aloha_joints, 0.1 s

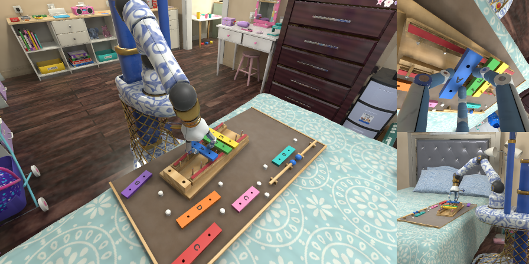R joints 41 42 30 93 -3 58 -114, 521 -96 108, -5 32 -94, -15 93 33, 40, tips 0 -27 148, 25 15 147, -25 13 147. Torso joints 416. Base. Camera 900 -440 597, -58 51 -64, 65 76 1
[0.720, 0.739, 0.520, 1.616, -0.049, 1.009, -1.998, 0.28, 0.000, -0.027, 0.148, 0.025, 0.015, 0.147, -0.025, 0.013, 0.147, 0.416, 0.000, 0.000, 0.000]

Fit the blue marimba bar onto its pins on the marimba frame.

[0.716, 0.744, 0.515, 1.622, -0.054, 0.992, -1.993, 0.18, 0.000, -0.015, 0.144, 0.023, 0.004, 0.145, -0.024, 0.003, 0.145, 0.416, 0.000, 0.000, 0.000]
